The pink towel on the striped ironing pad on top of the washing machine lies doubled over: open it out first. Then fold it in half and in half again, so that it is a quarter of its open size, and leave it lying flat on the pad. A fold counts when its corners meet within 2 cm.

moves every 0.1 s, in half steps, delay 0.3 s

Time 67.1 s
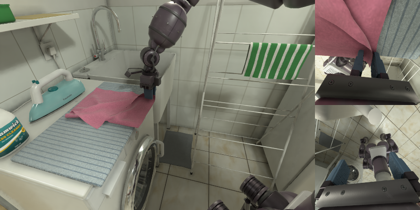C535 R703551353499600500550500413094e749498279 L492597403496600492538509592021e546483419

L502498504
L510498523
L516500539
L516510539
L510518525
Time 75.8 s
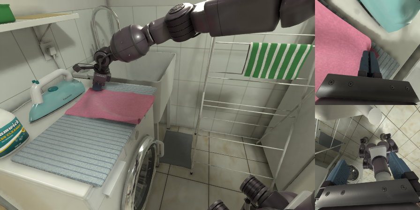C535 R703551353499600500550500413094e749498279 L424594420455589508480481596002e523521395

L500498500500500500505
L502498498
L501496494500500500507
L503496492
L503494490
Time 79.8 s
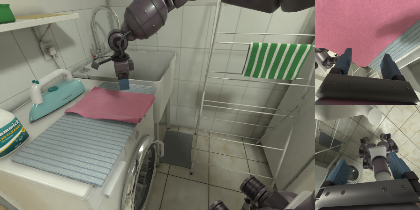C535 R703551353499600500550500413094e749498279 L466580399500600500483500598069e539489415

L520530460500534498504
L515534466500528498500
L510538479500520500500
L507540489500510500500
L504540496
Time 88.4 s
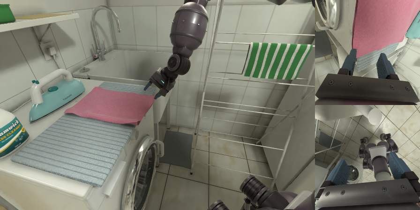C535 R703551353499600500550500413094e749498279 L494589400437575519428434522050e551478421

hold
L500508500
L500528502
L500542504500498500500
L500548502
L500542502
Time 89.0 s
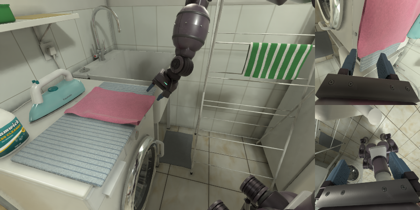C535 R703551353499600500550500413094e749498279 L495591399437576519428434521050e551478421

L502530500e503534506
L500516500500500500491
hold
L494498501500500500482
L492494501
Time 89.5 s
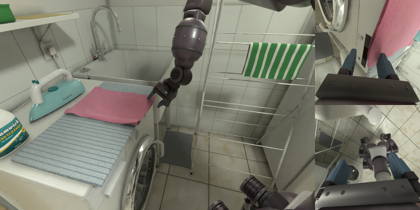C535 R703551353499600500550500413094e749498279 L496601400437576518427435521050e549488422

L492492503500500500485
L492494503
L492494503500500500490
L492492503
L492492503500500500494
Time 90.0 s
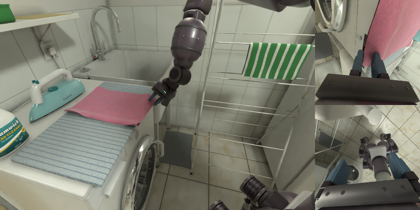C535 R703551353499600500550500413094e749498279 L494600400437576518427434521022e550489422

L490492503500500500494
L490490503500500500495
L492490503
L494490501
L496492500
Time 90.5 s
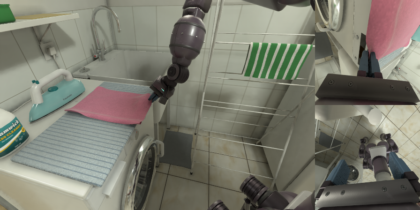C535 R703551353499600500550500413094e749498279 L492598401437576518427435521003e550487422

L496488500
L494478503
L490470503
L486464503
L488470503
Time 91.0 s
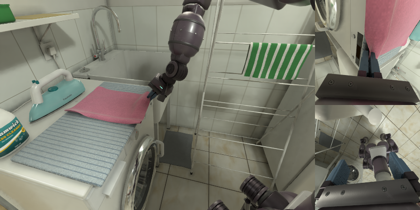C535 R703551353499600500550500413094e749498279 L491595401437575518427434521002e550485422

L492484503
hold
hold
hold
hold
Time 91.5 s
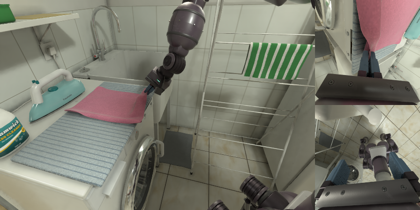C535 R703551353499600500550500413094e749498279 L488589402437576518427434521002e551478421

L486476505497500494500
L471452511497500488500
L461440514497500484500
L459446514497500484500
L457450514495500484500
L449460517495500486500
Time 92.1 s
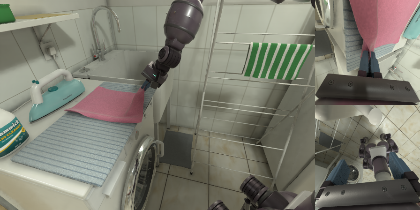C535 R703551353499600500550500413094e749498279 L484582403441579517424439522002e551474420

L442470519497500486500
L438480520497500486500
L426492523497500484500
L412504528494500482500
L410522528495498484500
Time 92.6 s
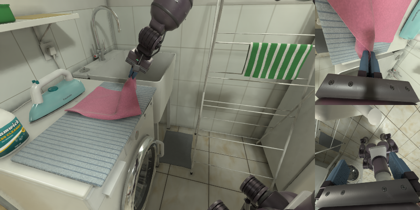C535 R703551353499600500550500413094e749498279 L471571408453587514416451524002e552469419

L416536526497498488500
L428552523
L434562520
L440568520
L444568519
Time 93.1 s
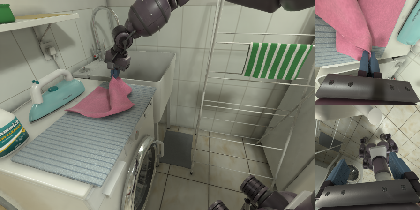C535 R703551353499600500550500413094e749498279 L449576415465593510411463526002e542488417

L447556517
L451542515
L455526514
L457518514502500500511
L471510509
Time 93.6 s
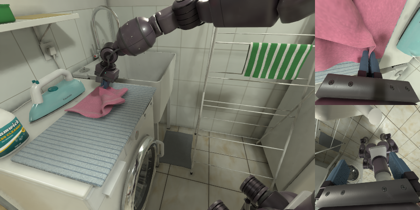C535 R703551353499600500550500413094e749498279 L434592420465593509410464526002e530512406

hold
hold
L500502502502500500504
L500500500
L500498500500500500504
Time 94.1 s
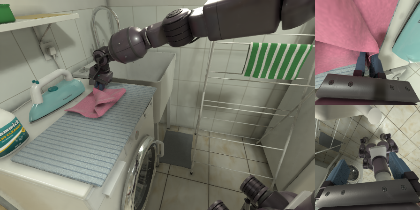C535 R703551353499600500550500413094e749498279 L427595422465593509410464526013e521523391

L500494502
L500494500
L500494500
hold
L488496505503500510500
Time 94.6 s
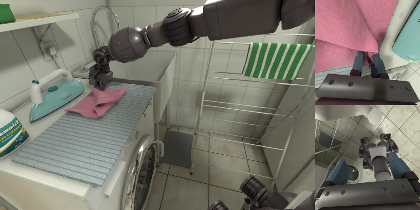C535 R703551353499600500550500413094e749498279 L427594422465593510410464526021e521522392

L471496509506500522490
L467500509509500527490
L472506505507500528490
L484512505506500520500
L494518503
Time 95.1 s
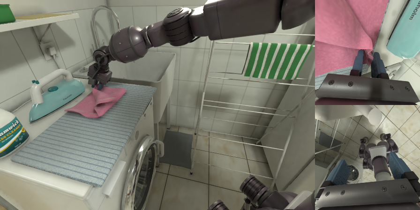C535 R703551353499600500550500413094e749498279 L423593423456589512414454524021e521522392

L498514500500500502497
hold
L498494498500500500497
L498472498
L502450498498502500500
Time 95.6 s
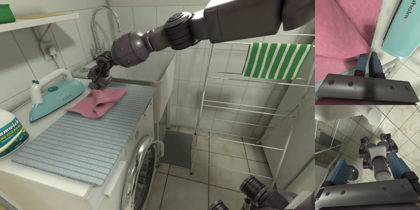C535 R703551353499600500550500413094e749498279 L421596424446583515420444523011e522526391

L509436493498504498500
L515444489494512497500
L517462484487522493500
L520476480483530491500
L522480478481532492500
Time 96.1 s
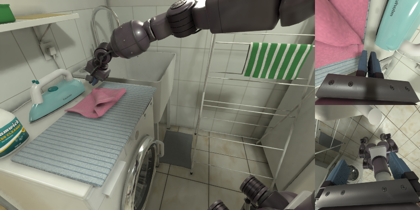C535 R703551353499600500550500413094e749498279 L421585423447583516421445525007e524517399

L526482478481532490500
L526482478483532490500
L524484476483532490500
L524484476481532492500
L526488476481532492500
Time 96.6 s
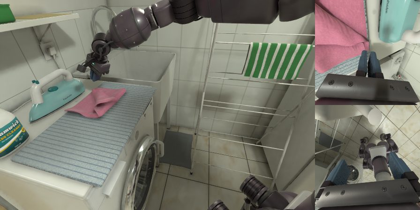C535 R703551353499600500550500413094e749498279 L427579417458589516428457554007e527507404

L528490475483532491505
L526494478485534491500
L524494482487536491510
L521498484489536493500
L519498486491536495504
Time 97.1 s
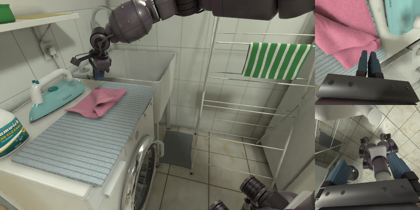C535 R703551353499600500550500413094e749498279 L434575411469594512445472579008e529501406

L521500486491536495500
L521500484491536493505
L521502484491536493500
L521504484491536495505
L521504486491536495500
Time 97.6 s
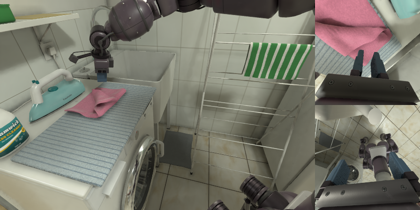C535 R703551353499600500550500413094e749498279 L440575407479597513474482595026e530498407

L521504486491536493504
L521504486491536493500
L521506486491536495505
L523504486491536495500
L523504486491536495505e507504507
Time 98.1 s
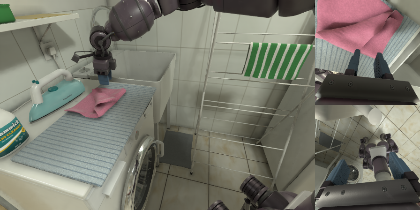C535 R703551353499600500550500413094e749498279 L445575403488599510506490599035e530497408

L521504486491536495500e507506507
L521506484491536493504e504502504
L519504484491534495500e500496502
L519504486491532495500
L515504491494524497500
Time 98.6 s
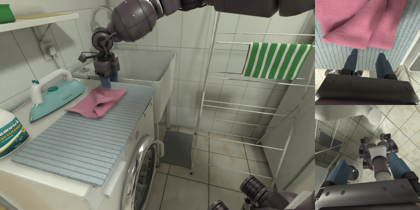C535 R703551353499600500550500413094e749498279 L451577399495600506538497592049e531496409

L511502493496518496500
L506500495
L502500498
hold
hold
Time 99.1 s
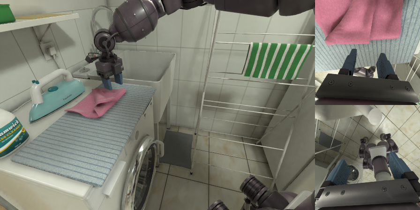C535 R703551353499600500550500413094e749498279 L455577396500600501559500581049e532495410

L498504500498508500500
L498506500498518502500
L498510500498524502500
L496512500498530502497
L496512498498534502500
L496512498498534504500
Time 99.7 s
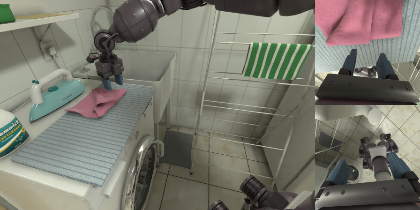C535 R703551353499600500550500413094e749498279 L455578396499600500564501577049e532496410

L496512498498534504500
L496514500496534504500
L494514501496534504500
L496514500498534502497
L496512500498534502500
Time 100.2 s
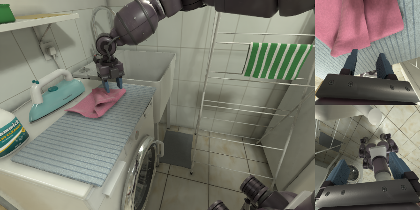C535 R703551353499600500550500413094e749498279 L454581396496600499583504555046e532497410

L496514500498534504500
L496522500498530504500
L498530498498524502500
L498538498498514500500
L498544500
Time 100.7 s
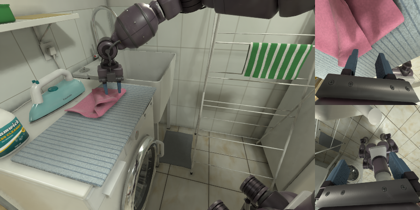C535 R703551353499600500550500413094e749498279 L452585396492600498596508526043e531498409

L500538500
L500526500500500500492
L498510500
L496504498502500500485
L494500499
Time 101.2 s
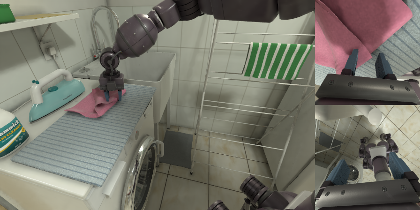C535 R703551353499600500550500413094e749498279 L452595396492600498599509515043e530504407

L492500499500500498480
L492498499
L492498499500500496490
L492498499502498498490
L492500499502498498495
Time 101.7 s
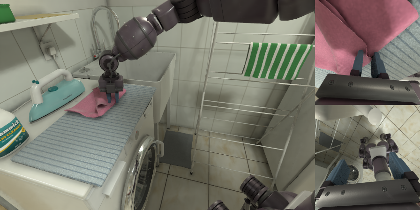C535 R703551353499600500550500413094e749498279 L451596395492600499599508515020e529506406

L490500499502500498495
L490500499500500496500
L490500499500500496500
L492500501
L496498500
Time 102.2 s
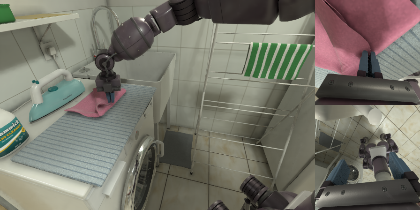C535 R703551353499600500550500413094e749498279 L448595395494600499599506515004e527508403

L498494500
L494484501
L490472499
L486464497
L486466497
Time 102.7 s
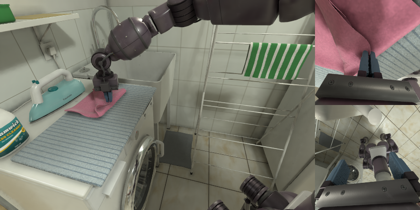C535 R703551353499600500550500413094e749498279 L447594395496600499599504515003e525508402

L490478499
hold
hold
hold
hold
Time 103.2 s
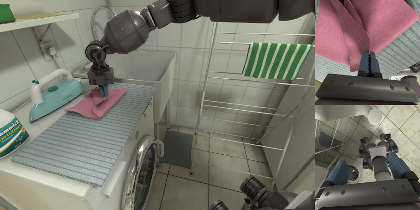C535 R703551353499600500550500413094e749498279 L444587394496600499599504515003e524505401

L485486491503498508500
L466470483504496518500
L443466473504494526500
L429478468505494530500
L423502467505494530500e475530466
L425524469505494528500
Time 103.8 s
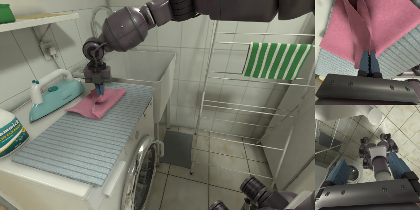C535 R703551353499600500550500413094e749498279 L439583392488599501598512517003e524504401

L435544474504496524500
L444552477504496522500
L452546478503498516500
L456534480503498510500
L460522482503498506500
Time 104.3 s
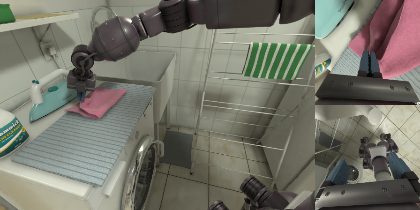C535 R703551353499600500550500413094e749498279 L420587384465593503591534523003e518511392

L466514485500500504511
L479508490
L494504497
hold
hold
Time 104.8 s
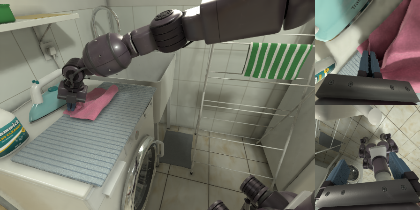C535 R703551353499600500550500413094e749498279 L410594380458591504589540524003e511522374

hold
L500500500502500500506
hold
L502496502500500500506
L504494502
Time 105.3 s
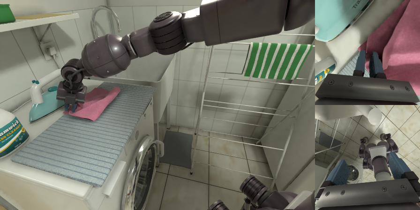C535 R703551353499600500550500413094e749498279 L410594379458591504588540524019e511523371

L504496502
L502496500
L500496500500500502500
L485496493501500510500
L471498489502500518496
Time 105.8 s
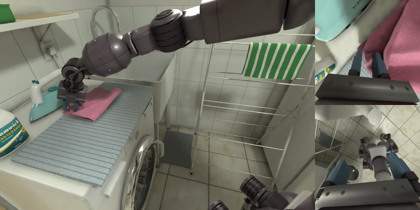C535 R703551353499600500550500413094e749498279 L411593380458591504588540525026e511522374

L466498485502500520500
L473500488502500518483
L483504490501500516500
L491508491501500514500
L495514494
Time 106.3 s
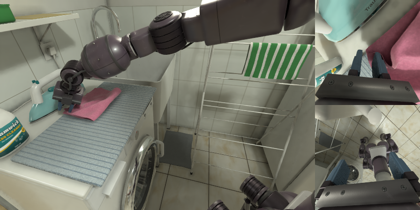C535 R703551353499600500550500413094e749498279 L405592377448585505583549525026e511523372

L500516498
L500512500
L500500500
L500480500
L500458500
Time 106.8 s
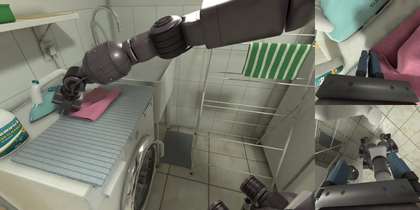C535 R703551353499600500550500413094e749498279 L403595376441581506579555526008e511526370

L506438501
L514430501500498498500
L526444504505490488500
L536464501508482477500
L544476500510478473500
